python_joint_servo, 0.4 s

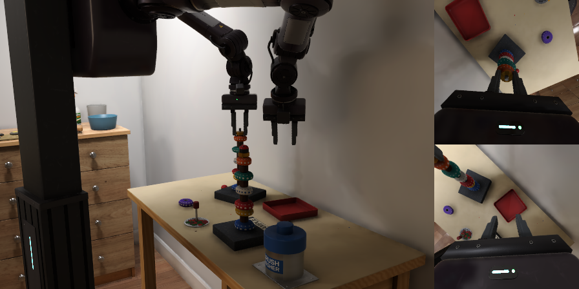R joints 83 72 -103 117 -50 -14 -86, 460 -246 993, 31 21 -93, 57 -82 0, 40. L joints 105 -5 -131 77 -50 23 -145, 501 -32 987, 0 -1 -100, -64 77 0, 25. Torso joints 862. Base. Camera -467 -968 1214, 67 72 -20, 73 -68 -2
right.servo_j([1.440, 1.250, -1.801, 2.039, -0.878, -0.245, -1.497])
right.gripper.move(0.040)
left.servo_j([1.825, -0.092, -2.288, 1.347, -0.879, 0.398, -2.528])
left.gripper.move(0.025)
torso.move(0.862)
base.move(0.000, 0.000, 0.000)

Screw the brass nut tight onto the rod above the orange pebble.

right.servo_j([1.440, 1.253, -1.801, 2.044, -0.878, -0.247, -1.496])
left.servo_j([1.828, -0.092, -2.288, 1.351, -0.879, 0.397, -2.532])
left.gripper.move(0.044)
